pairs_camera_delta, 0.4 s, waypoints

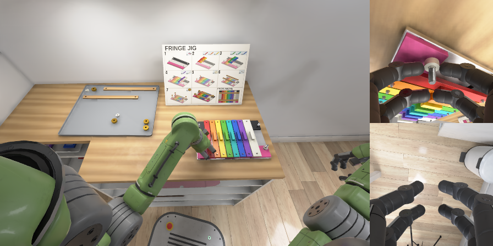R 563 173 557, 0 60 80, -20 -79 59, 18, tips 18 -17 147, 18 17 146, -18 17 146, -18 -17 146. L 88 102 689, 35 35 87, -52 -70 49, 17, tips 19 16 131, 18 -16 131, -18 -9 129, -18 10 129. Base. Camera 646, 0 -59 -80

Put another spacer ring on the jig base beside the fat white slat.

R: position x=+0 y=+0 z=+0 grip=+1 index index_x=+0 index_y=+0 index_z=+0 middle middle_x=+0 middle_y=+0 middle_z=+0 ring ring_x=+0 ring_y=+0 ring_z=+0 | L: position x=-1 y=-24 z=-31 grip=+8 thumb thumb_x=+0 thumb_y=+4 thumb_z=-1 index index_x=+0 index_y=-4 index_z=+0 middle middle_x=+0 middle_y=-11 middle_z=+1 ring ring_x=+0 ring_y=+10 ring_z=+1 | base forward=+0 left=+0 turn_left=+0.0
